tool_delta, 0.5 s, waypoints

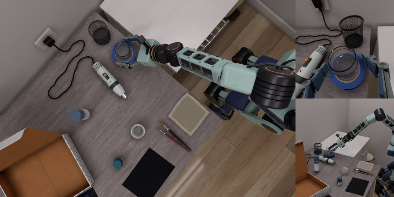R -101 988 249, -74 64 20, 27 1 96, 100. Camera 1047, 1 100 4, 100 -1 0

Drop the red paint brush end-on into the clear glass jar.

R484472415492497506487
